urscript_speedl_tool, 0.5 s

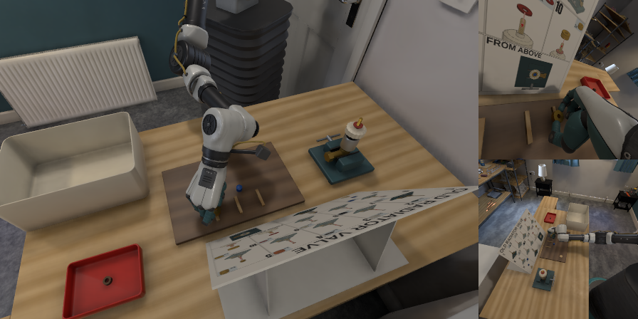R -65 566 276, -1 100 -3, -35 -3 -93, 10, tips 18 29 106, 18 64 108, 7 43 69, -10 40 61, -21 39 55. Base. Camera 584, -1 79 61, 100 1 0

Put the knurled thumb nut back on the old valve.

speedl(in_tool([0.016, -0.015, -0.057, 0.00, 0.00, -0.04]), a=5)
rq_move(255)
set_thumb([0.000, 0.000, 0.000])
set_index([0.000, 0.000, 0.000])
set_middle([0.000, 0.000, -0.007])
set_ring([0.000, 0.002, -0.006])
set_little([-0.002, 0.002, -0.006])
set_base([0.000, 0.000, 0.000])
